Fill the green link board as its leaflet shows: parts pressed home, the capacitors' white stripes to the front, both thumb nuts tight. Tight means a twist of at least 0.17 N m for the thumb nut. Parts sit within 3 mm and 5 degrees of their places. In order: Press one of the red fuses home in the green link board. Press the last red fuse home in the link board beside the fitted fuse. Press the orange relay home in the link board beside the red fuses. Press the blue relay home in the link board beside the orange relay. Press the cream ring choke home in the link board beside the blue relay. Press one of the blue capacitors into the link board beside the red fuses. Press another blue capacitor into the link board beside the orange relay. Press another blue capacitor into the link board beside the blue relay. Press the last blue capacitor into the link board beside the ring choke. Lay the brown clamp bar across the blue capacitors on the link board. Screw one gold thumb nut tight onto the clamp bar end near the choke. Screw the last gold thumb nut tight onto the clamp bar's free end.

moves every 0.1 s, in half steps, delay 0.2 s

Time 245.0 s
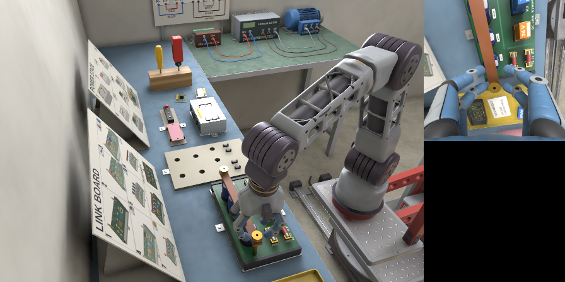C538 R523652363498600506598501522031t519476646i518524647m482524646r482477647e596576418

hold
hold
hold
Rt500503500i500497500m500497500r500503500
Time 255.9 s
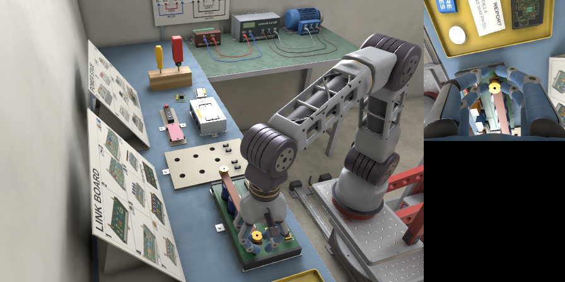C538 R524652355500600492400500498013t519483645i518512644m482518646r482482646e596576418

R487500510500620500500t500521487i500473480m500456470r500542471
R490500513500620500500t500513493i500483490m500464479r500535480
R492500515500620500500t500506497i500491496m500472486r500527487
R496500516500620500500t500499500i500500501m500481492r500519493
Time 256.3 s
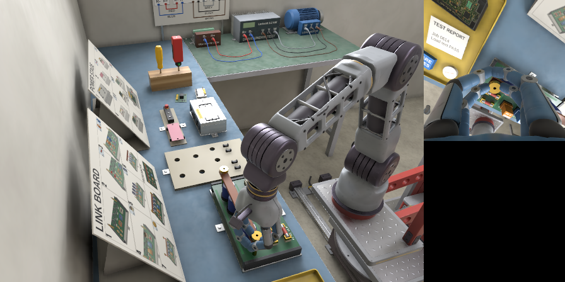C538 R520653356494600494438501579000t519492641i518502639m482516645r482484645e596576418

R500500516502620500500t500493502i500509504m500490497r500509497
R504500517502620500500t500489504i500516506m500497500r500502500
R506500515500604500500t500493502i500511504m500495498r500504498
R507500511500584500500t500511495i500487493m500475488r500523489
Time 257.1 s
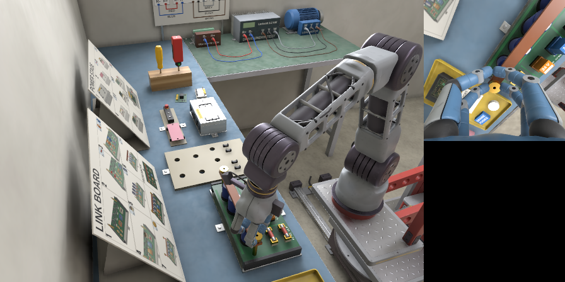C538 R520653362493600503563502578000t519492640i518502639m482516645r482483645e596575418

Rt500505497i500492496m500472486r500528487
Rt500498500i500500501m500481492r500519492
Rt500495502i500505503m500486495r500514495
R500500498500498500500t500493503i500509504m500490497r500509497
Rt500488503i500517505m500499499r500500499
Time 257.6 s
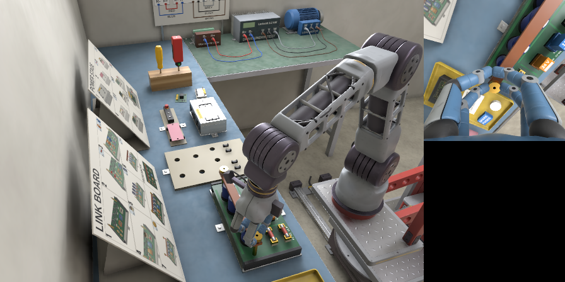C538 R520653362493600503563502577000t519490641i518503640m482517646r482483645e596575418

R500500498500496500500t500486504i500520505m500505501r500494501
R500500498500490500500t500490503m500506501r500493501
R498500498500470500500t500496502i500507502m500506501
R495498495500446500500m500503500r500498500
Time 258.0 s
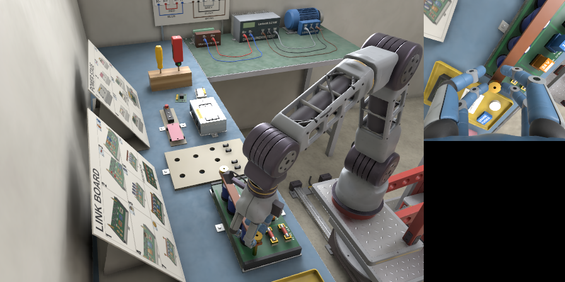C538 R520652361493600503561502580033t519474646i518524646m482521647r482479646e596575418

R493498489500418500500t500501500
R496498485500396500500i500499500
R500498482500384500500t500502500
R502498482500380500500
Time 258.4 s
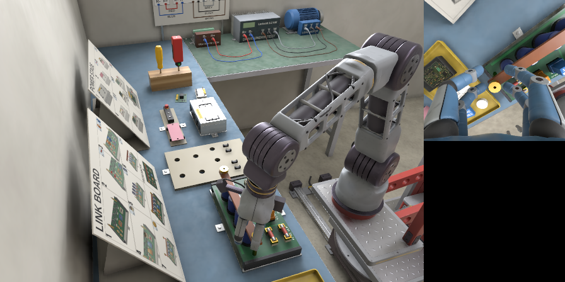C538 R519652360492600500523501597036t519474647i518526647m482524647r482477646e596575418

R504500484500380500500i500499500
R508500487500382500500i500498500
R512500487500382500500
R515500490500380500500i500499500
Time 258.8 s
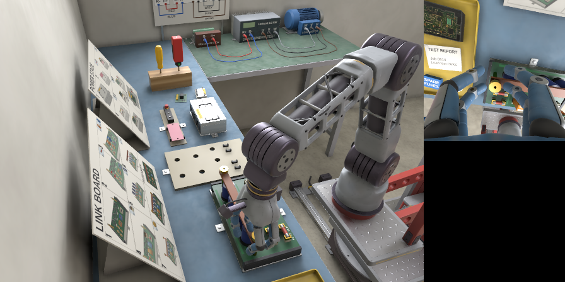C538 R520652356494600494435500576033t519476647i518524647m482524647r482477646e596576418

R515500494500380500500
R517498496500380498500
R516500500500380498500
R518500504500380500500
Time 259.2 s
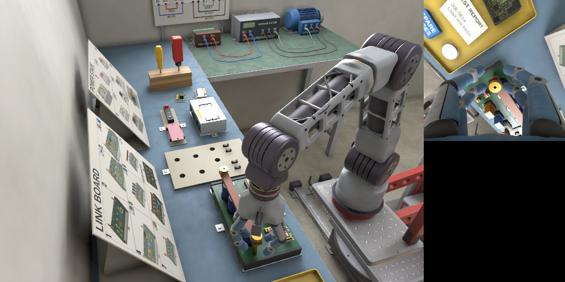C538 R523652355499600492401500514032t519476647i518523647m482524647r482477646e596576418

R517500508498382500500
R515500510500382500500
R510500513500380500500
R508500515500380500500
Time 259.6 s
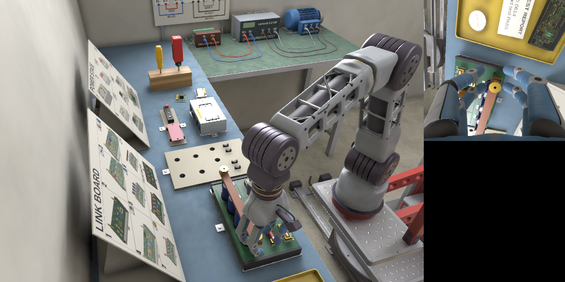C538 R527652355504600494423499436032t519476647i518523647m482524647r482477646e596576418

R504500517500380498500
R502500516500380500500
R498500516500380500500
R496500518500382500500
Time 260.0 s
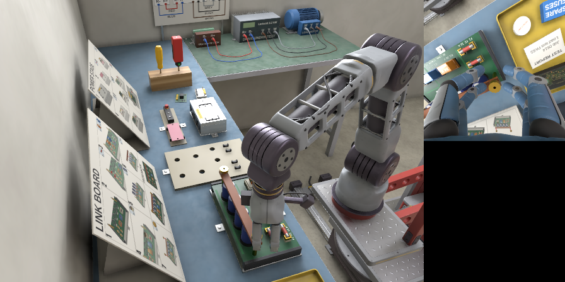C538 R528652359507600500506500400032t519476647i518523647m482524647r482477646e596576418

R490502515502382500500
R488500513500380500500
R485500508500380500500
R483500508500380500500
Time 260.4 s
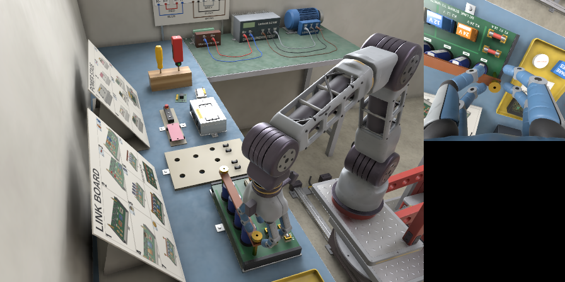C538 R527652362504600505571500429032t519476647i518523647m482524647r482477646e596576418

R483502504500382500500
R484502500500384500500
R486502496500402500500
R490502497500424500500
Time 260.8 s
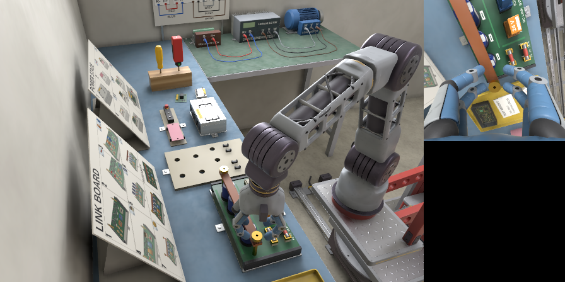C538 R523652363499600507600501505032t519476647i518523647m482524647r482477646e596576418

R494502497500458502500
R498500500500484502500
R500500500500498500500
hold
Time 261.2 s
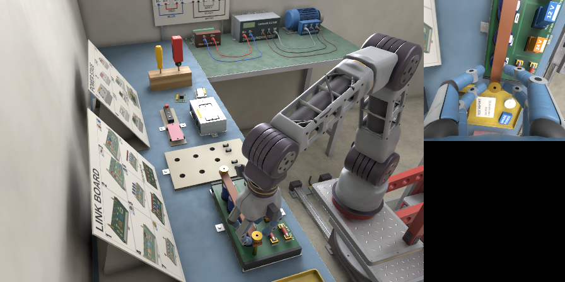C538 R521652363495600506588501548032t519476647i518523647m482524647r482477646e596576418

hold
Rt499504500i500496500m500496500r500503500
R502500500500502500500t499505500i500494500m500495500r500504500
R502502500500504500500t500505500i500494500m500495500r500504500
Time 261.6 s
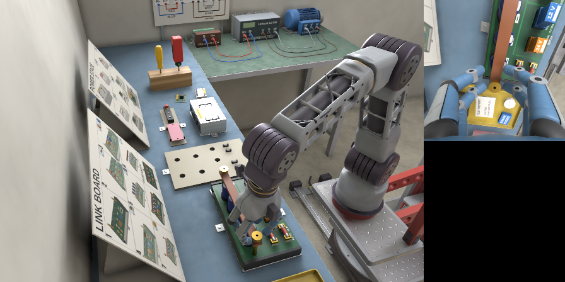C538 R521652363496600506588501548030t519477647i518523647m482523647r482477646e596576418

R502502500500510500500t500505500i500495500m500495500r500504500
R504500503500530498500t500504500m500496500r500505500
R507500505500554498500t500507497i500488495m500488495r500511496
R512500504500582500500t500517492i500474487m500473487r500527488
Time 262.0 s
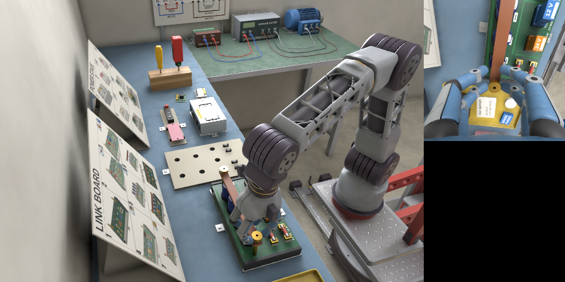C538 R522653363497600506592501540017t518484647i518516647m482518647r482480647e596576418

R514500502500604500500t500522488i500467480m500465480r500536480
R516500498500616500500t500514492i500480487m500468482r500532482
R517500494500620500500t500493504i500513506m500499501r500502501
R515498492500620500500t500492504i500514506
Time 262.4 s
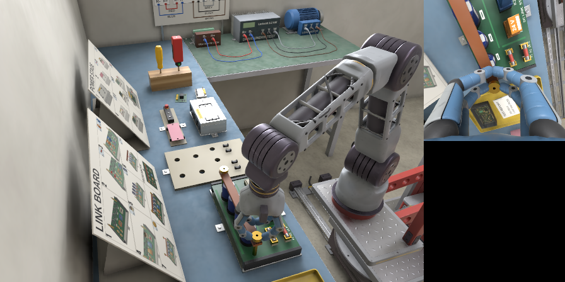C538 R525653363502600506597500474000t518492643i518502641m482516646r482483646e596576418

R513500490500620500500t500492503r500503501
R510502487500620500500t500496501
R508500483500620500500t500499500m500496499r500505499
R504500482500620500500
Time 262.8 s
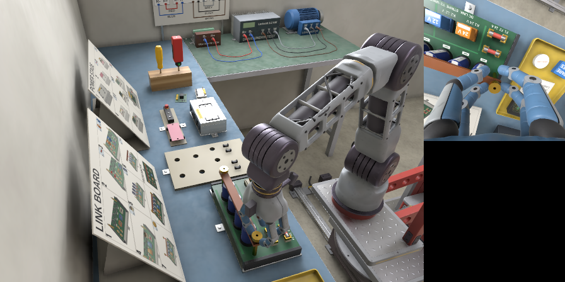C538 R528653361506600503546500411016t518484646i518515646m482518647r482482648e596576418

R500502482500618500500t500501500i500499500m500495499r500506498
R496502483500618500500m500494499
R492500485500620500500r500507498
R490500487500620500500m500493498r500507498
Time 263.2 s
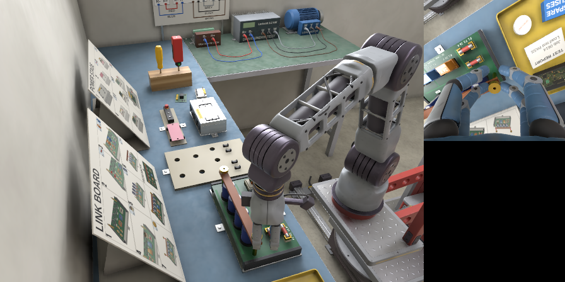C538 R528653357506600497465499406015t518485646i518515646m482518648r482482648e596576418

R487502488500620500500
R485502492500620500500m500492497r500508497
R483500494500620500500
R482500498500620500500m500491497r500508497
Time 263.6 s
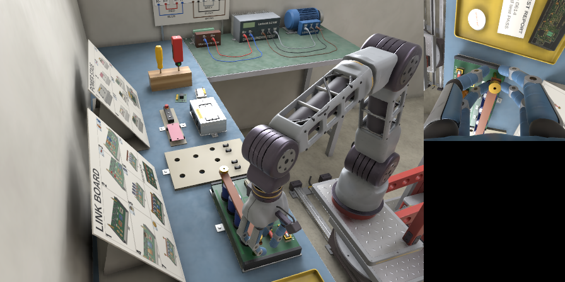C538 R526653355503600494412500453014t518485646i518515646m482518648r482483648e596576417

R484500502500620500500r500509497
R485500506500620502500
R485500510500618502500m500490496
R488500513500618500500r500510496
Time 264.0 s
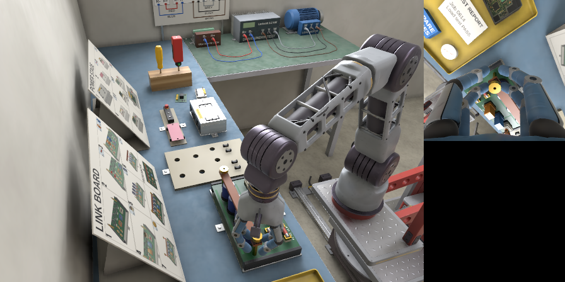C538 R522653355497600493410500544014t518485646i518515646m482518647r482483647e596576417

R490500515500620500500m500489496
R494500515500620500500r500511496
R498500518500620500500m500489496
R502500518500620500500
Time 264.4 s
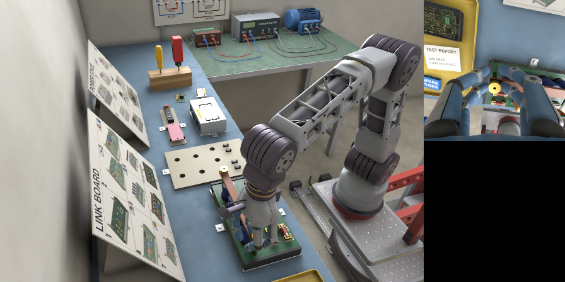C538 R519653358493600497472501596014t518485646i518515646m482517647r482483647e596576418

R504500517500616500500m500488496r500512496
R506500513502598500500
R507500509502576500500r500513495
R505500505500544500500m500487496
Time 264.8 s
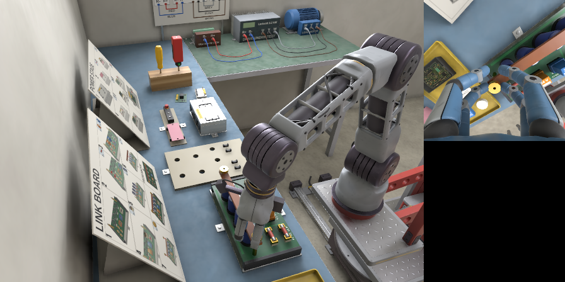C538 R519653361493600502541501591014t518485646i518515646m482517647r482483647e596576418

Rr500514495
hold
Rm500487495
Rm500486495r500515494
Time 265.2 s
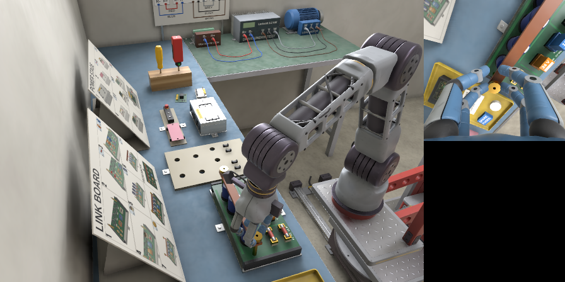C538 R520653362494600504564501577014t518485646i518515646m482517647r482482647e596576418

Rt500496500i500504500m500490495r500511495
R500500498500498500500t500493500i500508500m500495496r500507495
R500500498500496500500t500493500i500508500m500497496r500505495
R500498498500494500500m500498497r500504496
R500498498500480498500t500498500m500498498r500503498
R497496496500458498500m500499499r500502499
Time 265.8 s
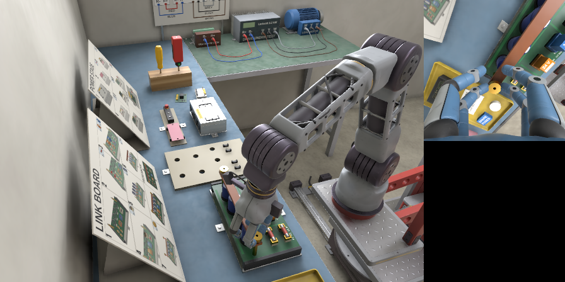C538 R520653362494600504562501578029t518477646i518523646m482518645r482482644e596576418

R495498491500430500500m500500499r500501500
R496496487500404500500m500501500r500501500
R498496484500388500500m500501501r500499501
R500498482498382500500m500502501
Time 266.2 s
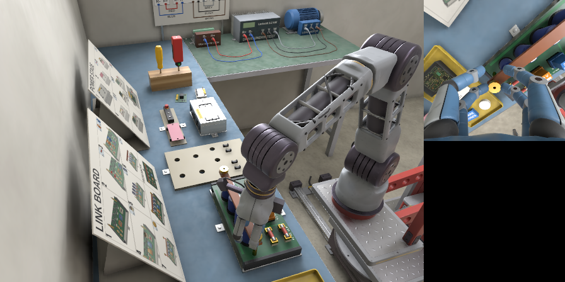C538 R520652360493600501522500598031t518477646i518523646m482519644r482481645e596576418

R504500482498382500500m500502501r500498501
R506500485500382500500m500503501r500497501
R510500487500380500500r500497501
R513500490500380500500m500502501r500497501
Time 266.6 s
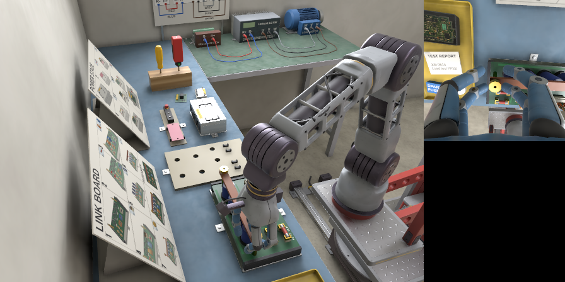C538 R520652357494600496453501588031t518477646i518523646m482521645r482480646e596576418

R515500492498380500500
R517500494498380500500
R516500500500380500500
R518500504500380500500
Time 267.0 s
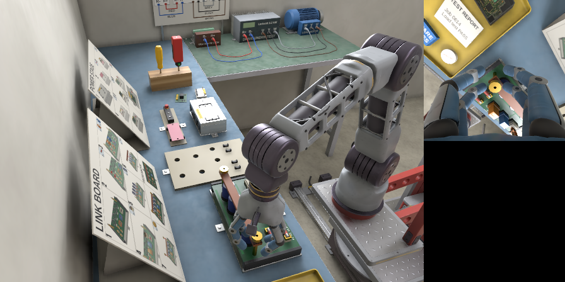C538 R523652355498600492403500524031t518477646i518523646m482524646r482477647e596576418

R515500506500382500500
R515500508500382500500
R513500512500380500500
R510500513500380500500
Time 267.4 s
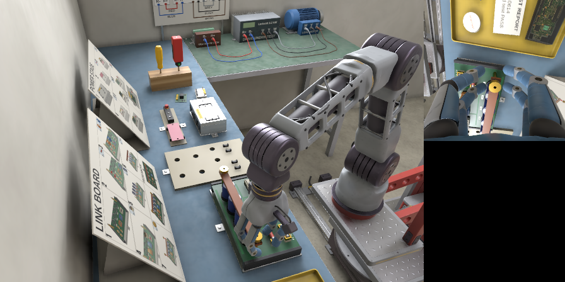C538 R526652355503600493417499445031t518477646i518523646m482524647r482477647e596576418

R506500517500380500500
R504500517500380500500
R500500518500382500500
R496500518502382500500
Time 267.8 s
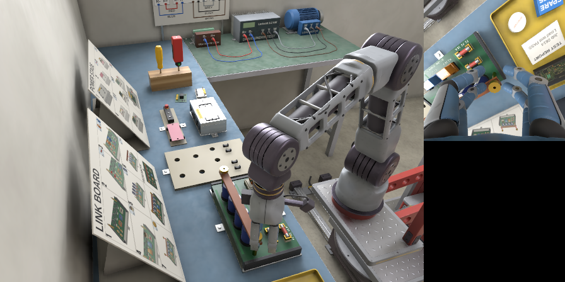C538 R528652359506600499496499400031t518477646i518523646m482524647r482477647e596575418

R492500515502380500500
R490500513500380500500
R487500510500380500500
R485500508500382500500
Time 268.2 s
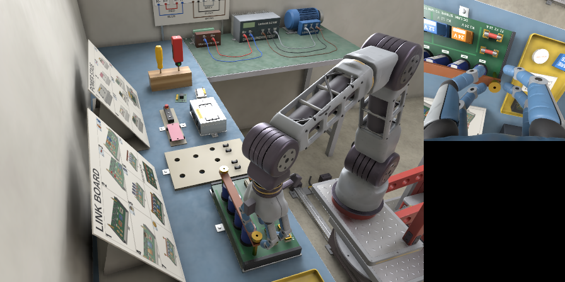C538 R527652362504600504571500430031t518477646i518523646m482524647r482477647e596576418

R483502504500380500500
R484502502500380500500
R484504500500392500500
R488504496500412500500
